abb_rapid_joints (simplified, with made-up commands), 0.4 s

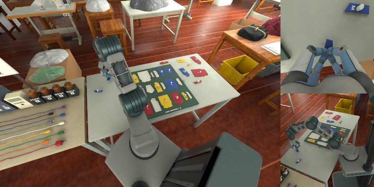R joints 28 -11 42 81 0 57 -20, 648 -216 55, 0 0 -100, 100 5 0, 5, tips 0 -12 156, 13 0 157, 0 13 157, -11 0 157. Torso joints 580. Base. Head -48 54. Camera -11 109 722, 39 -44 -81, -74 -67 0
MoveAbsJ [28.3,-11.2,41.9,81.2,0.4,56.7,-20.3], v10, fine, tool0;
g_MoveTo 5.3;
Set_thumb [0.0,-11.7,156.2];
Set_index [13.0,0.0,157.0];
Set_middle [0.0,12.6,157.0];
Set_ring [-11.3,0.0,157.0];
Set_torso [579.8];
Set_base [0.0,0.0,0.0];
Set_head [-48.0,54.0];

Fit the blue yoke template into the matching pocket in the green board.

MoveAbsJ [36.3,-11.2,31.8,95.1,-0.1,53.0,-32.0], v300, fine, tool0;
g_MoveTo 0.0;
Set_thumb [0.0,7.4,143.7];
Set_index [-17.3,0.0,135.6];
Set_middle [0.0,-17.7,135.6];
Set_ring [18.8,0.0,134.9];
Set_base [-0.1,0.0,0.0];
